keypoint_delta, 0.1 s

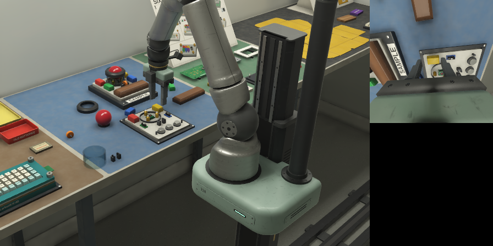R -70 829 1596, 0 100 0, 69 0 -73, 49. Base. Camera 883, 2 50 87, 100 -3 0

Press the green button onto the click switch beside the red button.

R507498531504501504496501497 B500500500
